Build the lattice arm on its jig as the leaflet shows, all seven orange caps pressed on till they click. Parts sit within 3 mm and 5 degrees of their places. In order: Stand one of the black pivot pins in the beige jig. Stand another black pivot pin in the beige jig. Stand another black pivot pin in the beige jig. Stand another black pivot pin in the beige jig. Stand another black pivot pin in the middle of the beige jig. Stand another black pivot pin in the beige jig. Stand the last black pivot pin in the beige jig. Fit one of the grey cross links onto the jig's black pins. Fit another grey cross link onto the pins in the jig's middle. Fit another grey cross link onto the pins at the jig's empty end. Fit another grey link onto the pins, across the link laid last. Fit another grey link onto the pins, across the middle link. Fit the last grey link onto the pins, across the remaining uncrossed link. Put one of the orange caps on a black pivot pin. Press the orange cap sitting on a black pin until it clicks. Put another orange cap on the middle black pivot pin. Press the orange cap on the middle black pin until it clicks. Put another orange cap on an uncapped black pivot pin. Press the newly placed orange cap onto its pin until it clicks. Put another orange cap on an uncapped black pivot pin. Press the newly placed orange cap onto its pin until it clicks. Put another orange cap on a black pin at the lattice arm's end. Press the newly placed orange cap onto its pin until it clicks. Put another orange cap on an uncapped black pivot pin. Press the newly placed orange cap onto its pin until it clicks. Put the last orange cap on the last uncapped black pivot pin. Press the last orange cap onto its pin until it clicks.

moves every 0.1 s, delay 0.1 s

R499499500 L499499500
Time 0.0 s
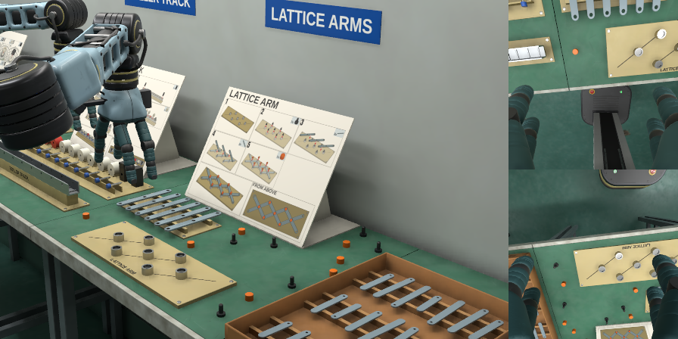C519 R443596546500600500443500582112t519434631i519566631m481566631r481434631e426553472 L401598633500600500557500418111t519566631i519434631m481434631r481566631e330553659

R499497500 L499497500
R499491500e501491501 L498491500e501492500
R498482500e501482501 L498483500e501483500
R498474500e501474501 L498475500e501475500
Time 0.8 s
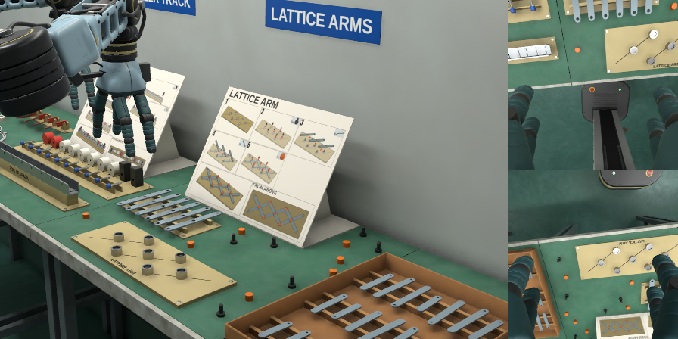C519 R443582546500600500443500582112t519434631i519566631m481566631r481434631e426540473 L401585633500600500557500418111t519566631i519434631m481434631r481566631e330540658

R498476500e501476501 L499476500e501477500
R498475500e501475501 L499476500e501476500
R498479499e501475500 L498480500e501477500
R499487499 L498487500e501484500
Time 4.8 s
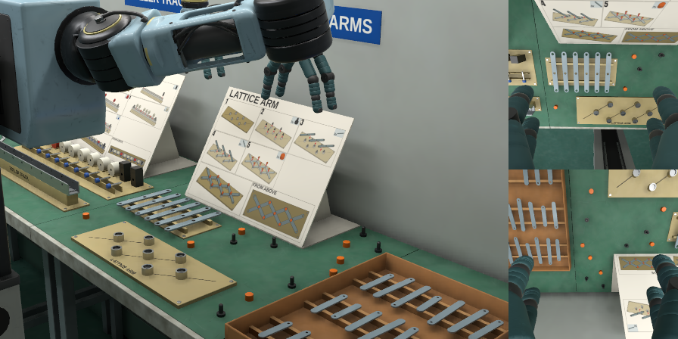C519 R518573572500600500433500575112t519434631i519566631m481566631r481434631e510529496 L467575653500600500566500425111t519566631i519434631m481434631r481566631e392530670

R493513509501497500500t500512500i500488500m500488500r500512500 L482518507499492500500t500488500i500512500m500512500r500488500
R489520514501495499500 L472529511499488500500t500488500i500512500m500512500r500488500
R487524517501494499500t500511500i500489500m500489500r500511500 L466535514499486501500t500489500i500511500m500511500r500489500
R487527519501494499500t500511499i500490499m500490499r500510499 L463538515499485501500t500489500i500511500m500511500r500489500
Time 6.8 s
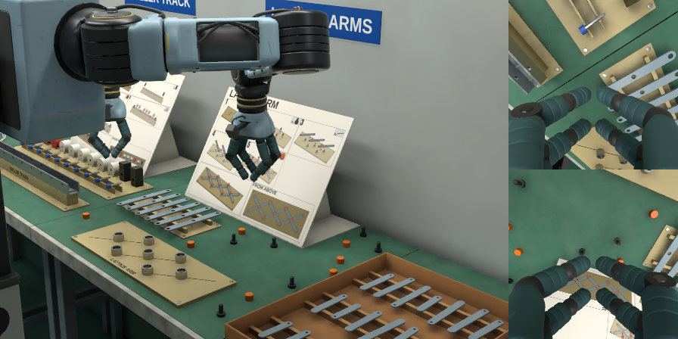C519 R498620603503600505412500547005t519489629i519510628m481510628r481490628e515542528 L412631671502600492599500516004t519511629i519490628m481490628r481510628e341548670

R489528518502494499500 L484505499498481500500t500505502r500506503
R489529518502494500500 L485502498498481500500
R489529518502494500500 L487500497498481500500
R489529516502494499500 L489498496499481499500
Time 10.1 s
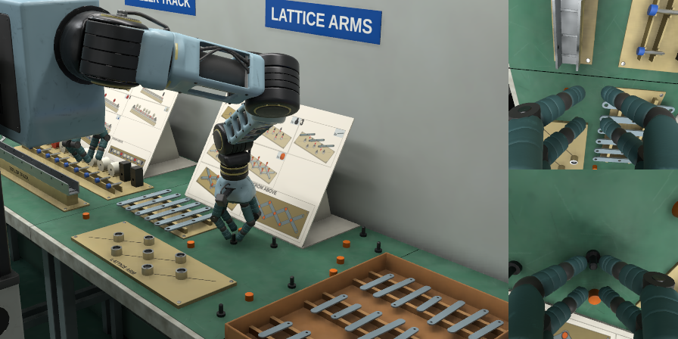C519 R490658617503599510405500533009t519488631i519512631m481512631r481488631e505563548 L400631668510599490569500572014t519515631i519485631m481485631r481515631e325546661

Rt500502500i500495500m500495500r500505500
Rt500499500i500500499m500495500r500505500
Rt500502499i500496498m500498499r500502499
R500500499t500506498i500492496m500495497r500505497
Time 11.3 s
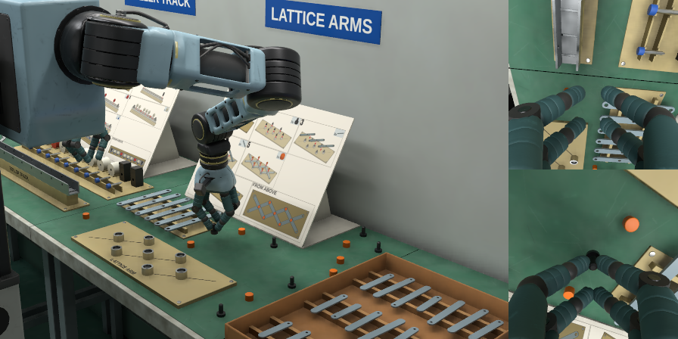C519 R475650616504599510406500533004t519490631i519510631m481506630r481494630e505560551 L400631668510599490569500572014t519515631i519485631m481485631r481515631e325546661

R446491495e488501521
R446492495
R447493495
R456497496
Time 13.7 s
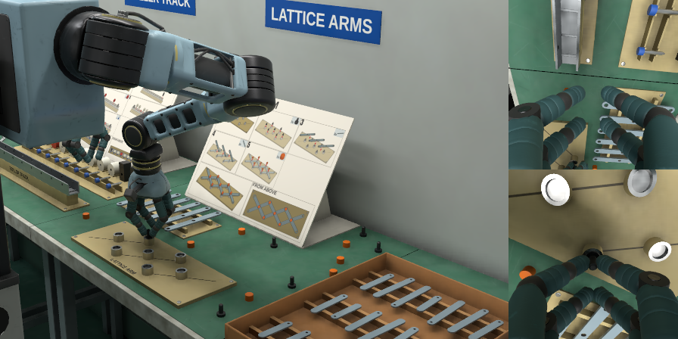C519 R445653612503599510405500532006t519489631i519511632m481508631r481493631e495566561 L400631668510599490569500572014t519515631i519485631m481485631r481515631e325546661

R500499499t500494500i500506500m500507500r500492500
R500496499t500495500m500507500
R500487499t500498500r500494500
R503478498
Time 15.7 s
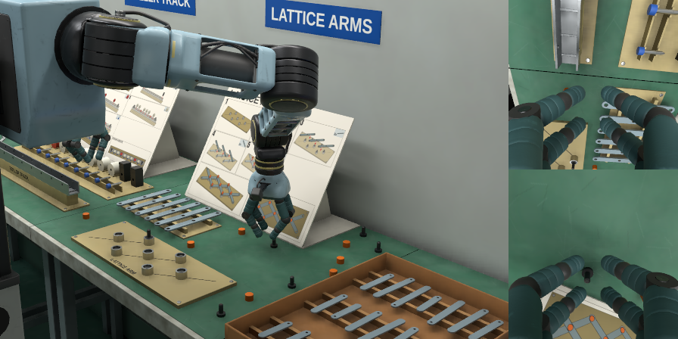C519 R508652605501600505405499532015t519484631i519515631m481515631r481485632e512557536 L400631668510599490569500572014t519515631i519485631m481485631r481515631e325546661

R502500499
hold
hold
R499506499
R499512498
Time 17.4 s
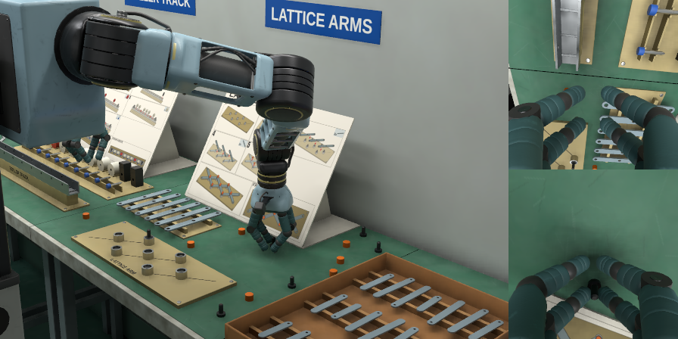C519 R509659605502600505405500532004t519490631i519510631m481512631r481490631e510561537 L400631668510599490569500572014t519515631i519485631m481485631r481515631e325546661

Rt500504501i500496501
R499499498t500504500i500496500
R493492498t500504498i500495498m500493498r500507498
R485485497i500494497m500492498r500508498
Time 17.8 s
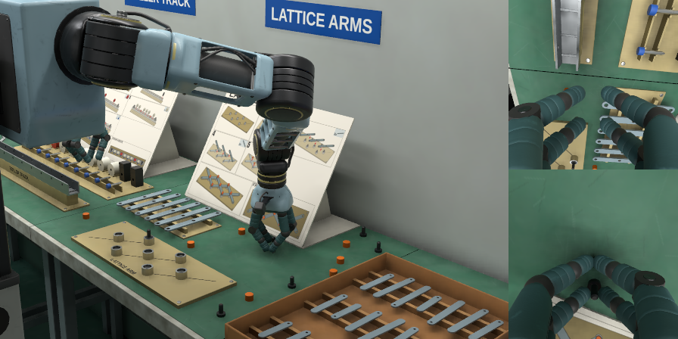C519 R509659604502600505405500532000t519494632i519507632m481513631r481489631e510561537 L400631668510599490569500572014t519515631i519485631m481485631r481515631e325546661

R469483495e503488499
R455485493e502490501
R445489492e501492503
R442492492
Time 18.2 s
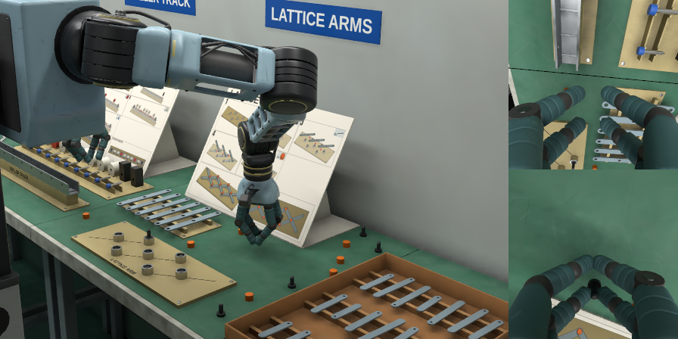C519 R500653603503600505405501532000t519494631i519506631m481511631r481491631e511558536 L400631668510599490569500572014t519515631i519485631m481485631r481515631e325546661

R441494492
R440494491i500496498
R440494491
R441494491500500501500
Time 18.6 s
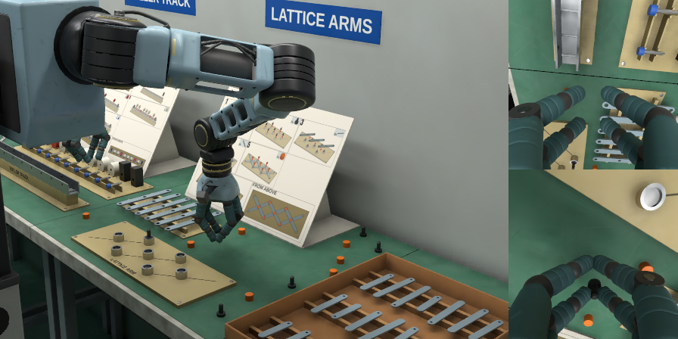C519 R479651599503600505405501532000t519494631i519506631m481511631r481491631e511558539 L400631668510599490569500572014t519515631i519485631m481485631r481515631e325546661

R441494492i500496498e490508523
R441495491e488509525
R441495491t500502499
R441495491i500496498
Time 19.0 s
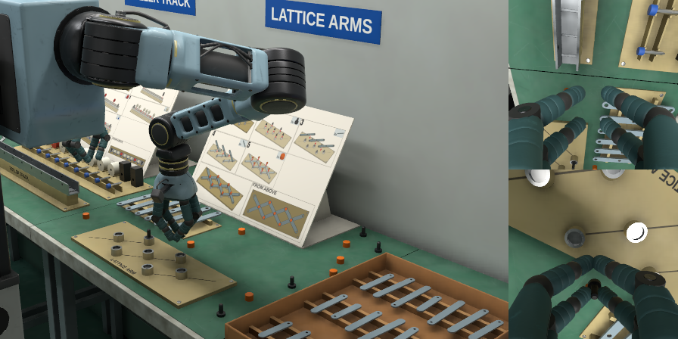C519 R457649596503600505405501532000t519494631i519507631m481511631r481491631e507561547 L400631668510599490569500572014t519515631i519485631m481485631r481515631e325546661

R441495491
R444496492500500501500
R453499493
R464502494
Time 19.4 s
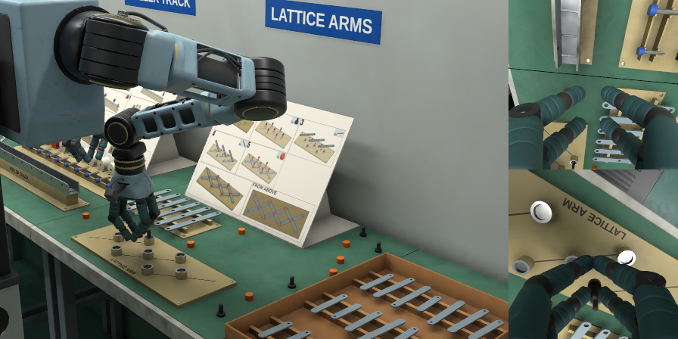C519 R436647592503600505405501532000t519494631i519507631m481511631r481491631e499567557 L400631668510599490569500572014t519515631i519485631m481485631r481515631e326546661

R479503496
hold
Ri500497498
R500500498
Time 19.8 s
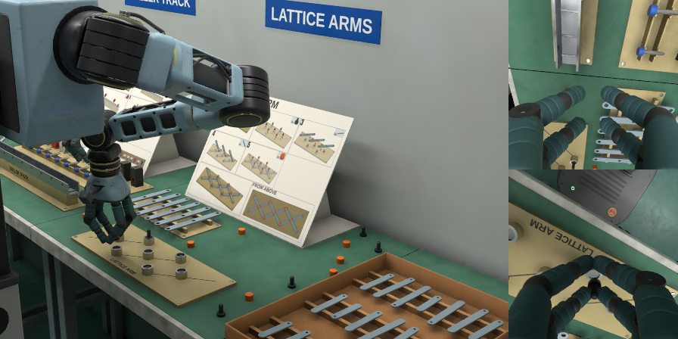C519 R427648591502600505405500532000t519494631i519507631m481511631r481491631e494570561 L400631668510599490569500572014t519515631i519485631m481485631r481515631e326546661

hold
hold
hold
R501506499
R501512499
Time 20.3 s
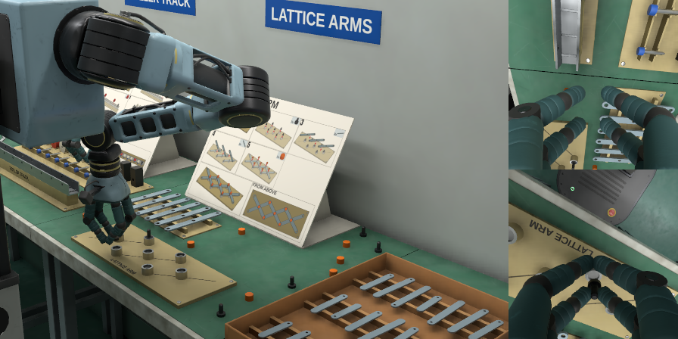C519 R427648591502600505405500532000t519494631i519507630m481511631r481491631e494571561 L400631668510599490569500572014t519515631i519485631m481485631r481515631e326546661

R501513499
R500509499
R500507499
R500505499
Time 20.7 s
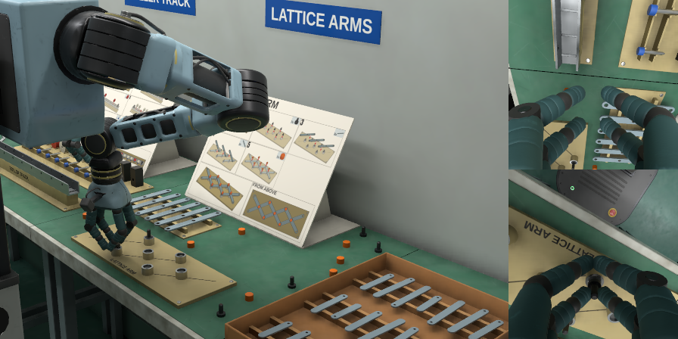C519 R427652591502600505405500532000t519494631i519507630m481511631r481491631e493572561 L400631668510599490569500572014t519515631i519485631m481485631r481515631e326546661

R500503498
hold
hold
R500500499
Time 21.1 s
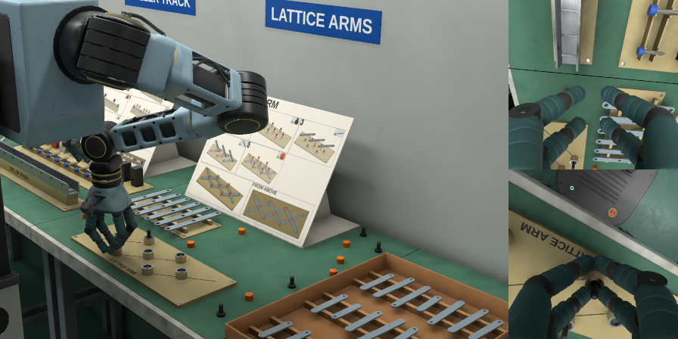C519 R427654591502600505405500532000t519494631i519507630m481511631r481491631e493573560 L400631668510599490569500572014t519515631i519485631m481485631r481515631e326546661

hold
hold
R500500499t500498499i500500499m500497498r500503498
R500501499t500493500i500506500m500501499r500497499
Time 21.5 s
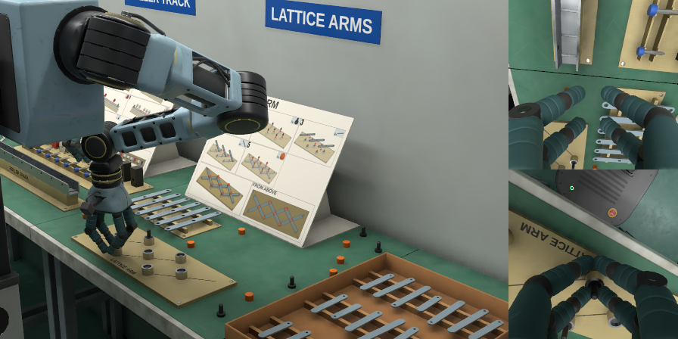C519 R427654591502600505405500532000t519494631i519507630m481511631r481491631e493573560 L400631668510599490569500572014t519515631i519485631m481485631r481515631e326546661

Rt500489500i500510501m500505500r500493500
Rr500493500
R500499499
R500496499r500498500
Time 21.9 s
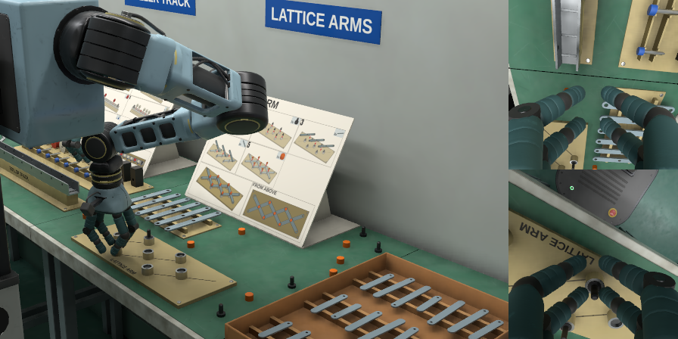C519 R427654591502600505405500532014t519485631i519514631m481514631r481486631e493573560 L400631668510599490569500572014t519515631i519485631m481485631r481515631e326546661

R500487499i500501500e503491503
R502478497t500501500
R512473489i500499500
R524475479t500499500
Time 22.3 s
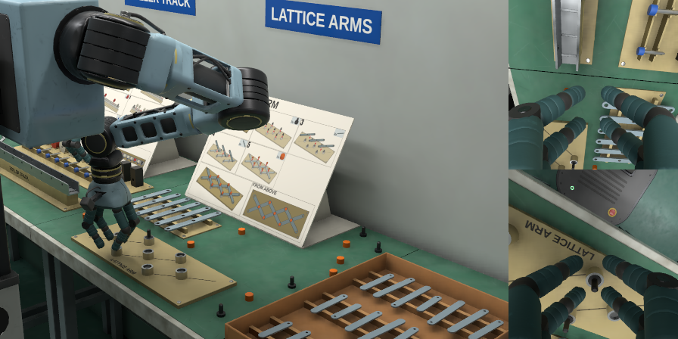C519 R427650591502600505405500532018t519483631i519517631m481516631r481484631e494571561 L400631668510599490569500572014t519515631i519485631m481485631r481515631e326546661

R536485469t500502499i500494498m500494498r500506498
R542495464501500499500t500499500i500499500m500499500r500501500
R545502461t500503499i500495498m500495498r500505498
R544505460501500499500t500503500i500495499m500496499r500504499
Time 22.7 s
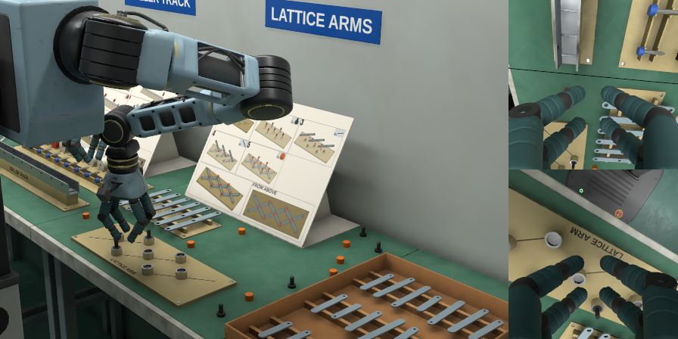C519 R441644581502600506405500532014t519484630i519514630m481513630r481486630e507562545 L400631668510599490569500572014t519515631i519485631m481485631r481515631e326546661

R543505459t500503499
R542505458501500500500t500502500i500497499m500497499r500503499e513488429
R542505457t500498501i500505502m500505502r500495502e504495416
R542506457501500499500e493500407
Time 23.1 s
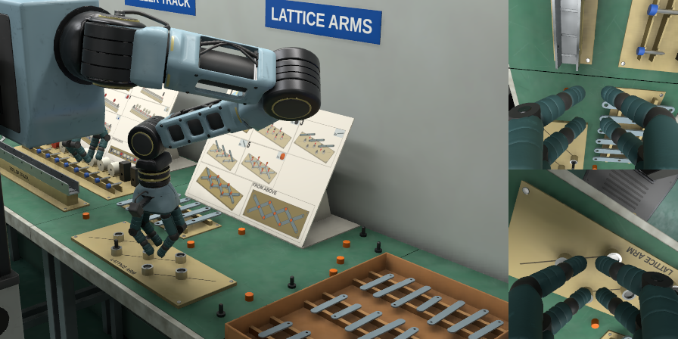C519 R455646569502600508405499532007t519487630i519509629m481510629r481490629e513558528 L400631668510599490569500572014t519515631i519485631m481485631r481515631e325546661

R542506456e481499407
R543506457501500498500e472494413
R543506457r500499500e465490422
R541507458i500501500
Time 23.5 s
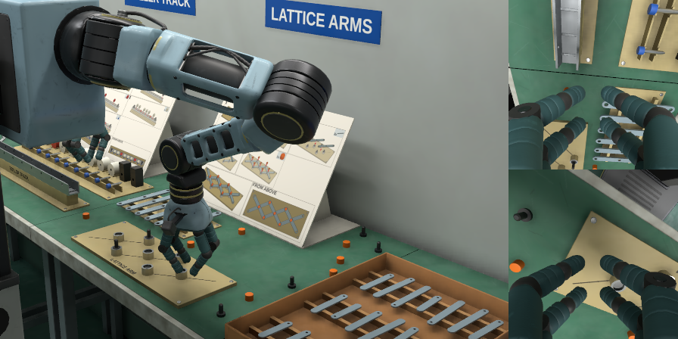C519 R471648554502600509405499531014t519484631i519515631m481515631r481485631e509557494 L400631668510599490569500572014t519515631i519485631m481485631r481515631e325546661

R534509465500501498500
R525510474
R514507485
hold
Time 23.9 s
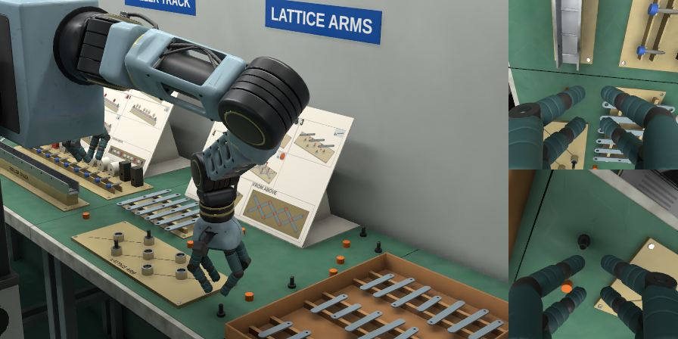C519 R485651541503599510405500532015t519484631i519515631m481515631r481485631e499552475 L400631668510599490569500572014t519515631i519485631m481485631r481515631e326547661

R501500498
hold
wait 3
R499500500
hold
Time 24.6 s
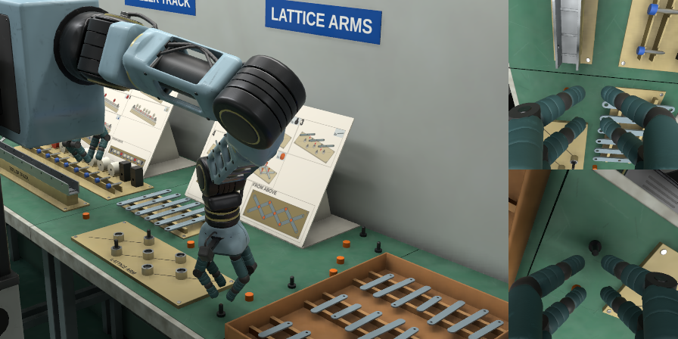C519 R486652540504599509405500532015t519484631i519515631m481515631r481485631e499552475 L400631668510599490569500572014t519515631i519485631m481485631r481515631e326547661

R499500500
hold
hold
R498506499
R498512498501499500500
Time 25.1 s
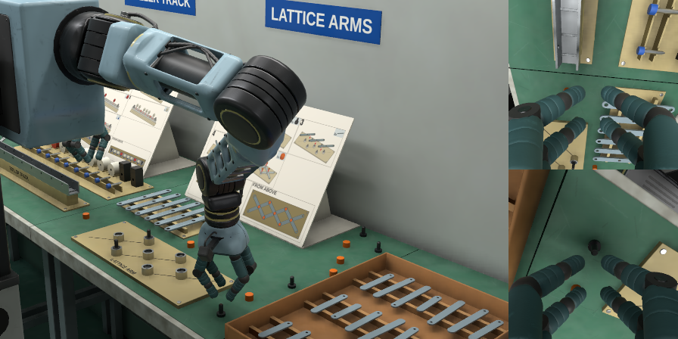C519 R486652541504599509405500532015t519484631i519515631m481515631r481485631e499552475 L400631668510599490569500572014t519515631i519485631m481485631r481515631e326547661

R498516498
R498515499
R499510499500500500500
R498505499
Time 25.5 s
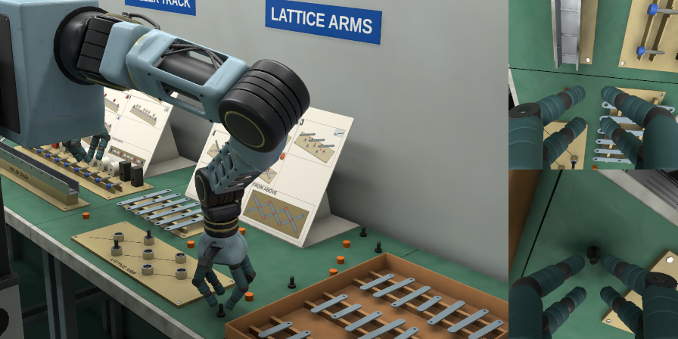C519 R486657540503599510405500531015t519484631i519515631m481515631r481485631e501555478 L400631668510599490569500572014t519515631i519485631m481485631r481515631e326547661

hold
Rt500504500i500494500m500495500r500505500
hold
Rt500505500m500494500r500505500
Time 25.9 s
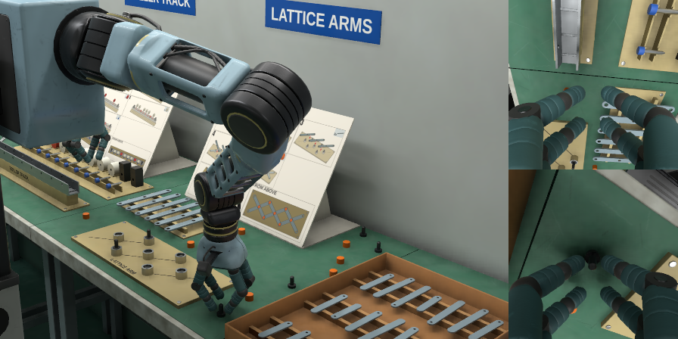C519 R486658540503599510405500532014t519485631i519515631m481515631r481485631e501555478 L400631668510599490569500572014t519515631i519485631m481485631r481515631e326547661

Rt500505500i500494500m500494500r500505500
Rt500505500i500494500m500494500r500505500
Rt500499500i500499500m500495500r500505500
Rt500502499i500496498m500498499r500501499
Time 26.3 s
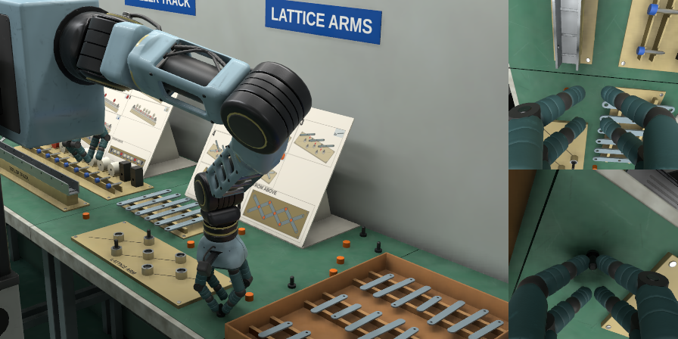C519 R486658540503599510405500532004t519489632i519510632m481507631r481492631e501555478 L400631668510599490569500572014t519515631i519485631m481485631r481515631e326546661

Rt500505498i500491496m500494497r500505497
R499499500t500507498r500506497
R496492504
R490484511t500505498r500505498
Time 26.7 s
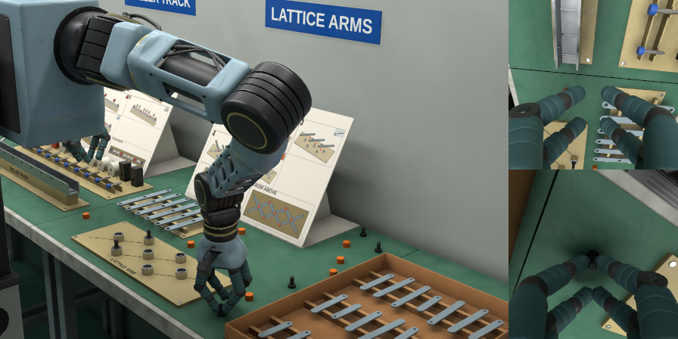C519 R486658540503599510405500532004t519490631i519509632m481506631r481493630e501555478 L400631668510599490569500572014t519515631i519485631m481485631r481515631e326547661

R478481523
R468483534
R461487541
R459489544
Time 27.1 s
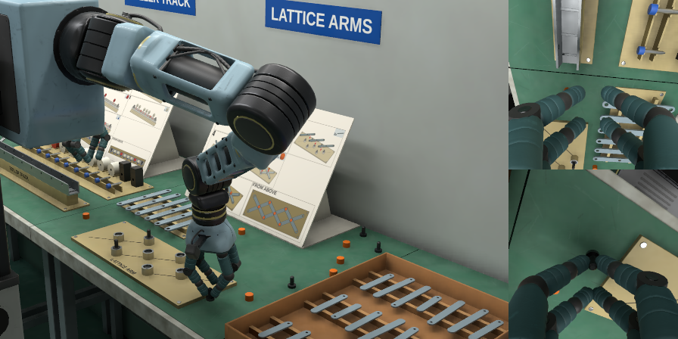C519 R479652547504599510405500532003t519490631i519509632m481506631r481493630e504557483 L400631668510599490569500572014t519515631i519485631m481485631r481515631e326547661

R458490544
R458491544
R458492544
R459493543
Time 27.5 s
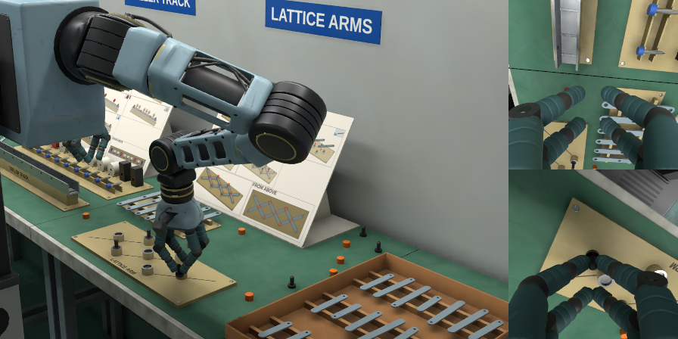C519 R462648565504599510405501532003t519490631i519509632m481506631r481493630e510570511 L400631668510599490569500572014t519515631i519485631m481485631r481515631e326546661

R465497536
R474500527
R485501515
hold
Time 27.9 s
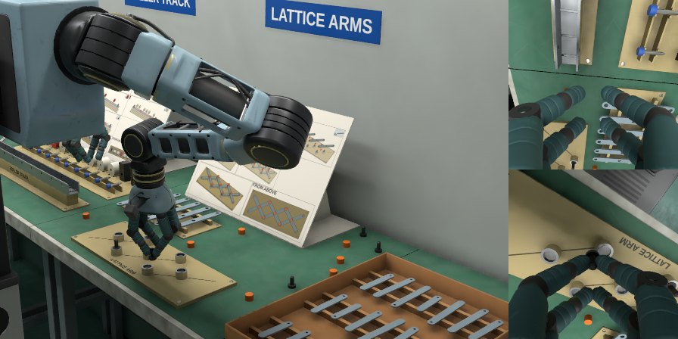C519 R450647576504599509405501532003t519490631i519509632m481506631r481493630e507577525 L400631668510599490569500572014t519515631i519485631m481485631r481515631e326546661

hold
hold
hold
hold
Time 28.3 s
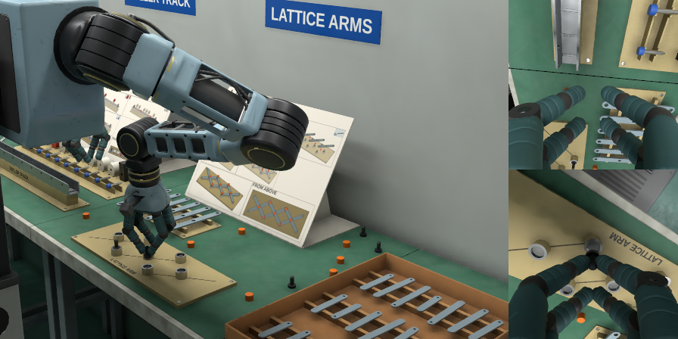C519 R449647578504599510405500532003t519490631i519509632m481506631r481493630e506578527 L400631668510599490569500572014t519515631i519485631m481485631r481515631e325546661

hold
R500500498
R501501498
hold
hold
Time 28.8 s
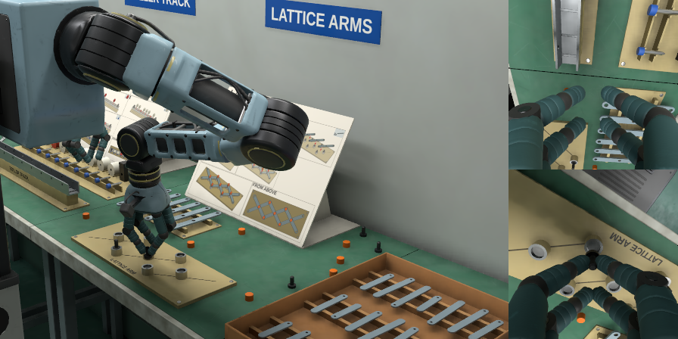C519 R449648578504599510405500532003t519490631i519509632m481506631r481493630e506578526 L400631668510599490569500572014t519515631i519485631m481485631r481515631e325546661

hold
R499506498
R498511498
R498513498
R499510498
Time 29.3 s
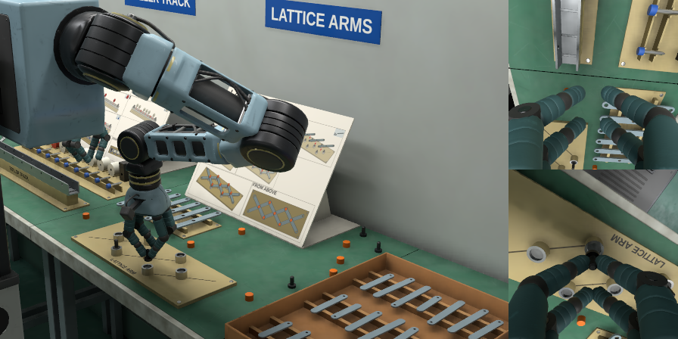C519 R449650578504599510405500532003t519490631i519509632m481506631r481493630e506578526 L400631668510599490569500572014t519515631i519485631m481485631r481515631e325546661

R500507499
R500506499
hold
hold
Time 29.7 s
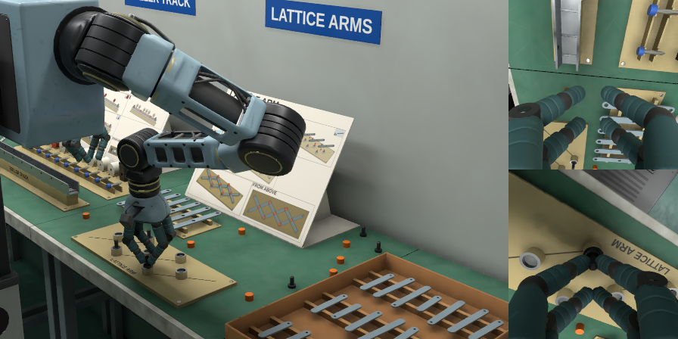C519 R448653578504599510405500532003t519490631i519510632m481506631r481493630e505580526 L400631668510599490569500572014t519515631i519485631m481485631r481515631e325546661

hold
hold
R500500499t500503499i500493497m500496498r500504498
R500501499t500501499i500498499m500499499r500501499
